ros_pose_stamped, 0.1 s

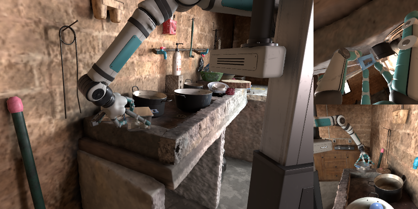R 274 531 115, 69 -44 -58, 52 -25 81, 47, tips 0 -29 148, 112 -37 129, 19 27 148, -19 26 148, -112 -37 129. Camera -536 582 350, 95 -22 -23, -22 -97 0
pose: {position: {x: 0.2741, y: 0.5310, z: 0.1153}, orientation: {x: 0.765, y: 0.451, z: 0.207, w: 0.411}}
gripper: {position: 0.0474}
thumb: {thumb_x: 0.0000, thumb_y: -0.0294, thumb_z: 0.1475}
index: {index_x: 0.1125, index_y: -0.0369, index_z: 0.1293}
middle: {middle_x: 0.0193, middle_y: 0.0267, middle_z: 0.1481}
ring: {ring_x: -0.0192, ring_y: 0.0265, ring_z: 0.1479}
little: {little_x: -0.1125, little_y: -0.0369, little_z: 0.1293}

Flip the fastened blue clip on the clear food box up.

pose: {position: {x: 0.2742, y: 0.5304, z: 0.1143}, orientation: {x: 0.765, y: 0.452, z: 0.206, w: 0.411}}
gripper: {position: 0.0312}
thumb: {thumb_x: 0.0000, thumb_y: -0.0206, thumb_z: 0.1456}
index: {index_x: 0.1125, index_y: -0.0370, index_z: 0.1292}
middle: {middle_x: 0.0173, middle_y: 0.0237, middle_z: 0.1461}
ring: {ring_x: -0.0172, ring_y: 0.0240, ring_z: 0.1459}
little: {little_x: -0.1125, little_y: -0.0370, little_z: 0.1292}
